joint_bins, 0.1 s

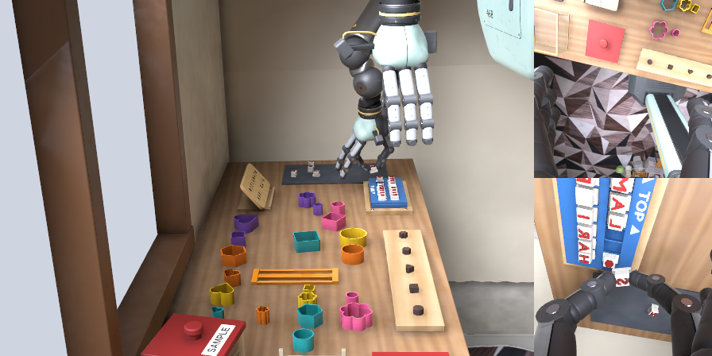R joints 75 73 -115 120 -68 -28 130, 297 -417 74, -8 -19 -98, 99 9 -10, 11, tips 0 -16 144, 23 87 141, 0 13 146, -23 86 141. L joints -14 134 16 125 -60 32 -124, 418 357 408, 0 0 -100, 0 -100 0, 126, tips 0 76 145, 23 -74 147, 0 -74 147, -23 -74 147. Torso joints 800. Base. Camera 688 1465 726, -6 -94 -33, -100 8 -5

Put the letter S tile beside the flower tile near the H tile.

126 124 129 128 125 129 145 0 128 128 128 128 128 128 128 128 128 128 128 128 128 128 128 128 128 128 128 255 128 128 128 128 128 128 128 128 128 128 128 128 128 128 128 128
